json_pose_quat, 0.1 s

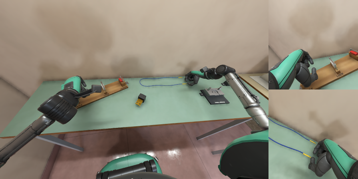R 531 -502 4, 1 24 -97, 100 -10 -1, 4, tips 18 33 106, 18 61 108, 6 43 74, -10 40 66, -21 39 60. L 484 148 118, 47 -9 -88, -85 -31 -42, 4, tips 18 -33 106, 18 -61 108, 6 -44 74, -10 -40 66, -21 -39 60. Base. Head -11 40. Camera 152 -17 459, 64 -15 -76, -19 -98 3
{"right": {"position": [0.531, -0.502, 0.004], "rotation": [0.085, -0.735, -0.667, -0.087], "gripper": 0.004, "thumb": [0.018, 0.033, 0.106], "index": [0.018, 0.061, 0.108], "middle": [0.006, 0.043, 0.074], "ring": [-0.010, 0.040, 0.066], "little": [-0.021, 0.039, 0.060]}, "left": {"position": [0.484, 0.148, 0.118], "rotation": [0.109, -0.780, 0.575, -0.222], "gripper": 0.004, "thumb": [0.018, -0.033, 0.106], "index": [0.018, -0.061, 0.108], "middle": [0.006, -0.044, 0.074], "ring": [-0.010, -0.040, 0.066], "little": [-0.021, -0.039, 0.060]}, "base": [0.000, 0.000, 0.000], "head": [-0.199, 0.700]}

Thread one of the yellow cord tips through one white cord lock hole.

{"right": {"position": [0.531, -0.495, -0.005], "thumb": [0.017, 0.033, 0.106]}, "left": {"gripper": 0.005, "thumb": [0.017, -0.032, 0.106], "index": [0.017, -0.061, 0.107]}, "head": [-0.197, 0.700]}
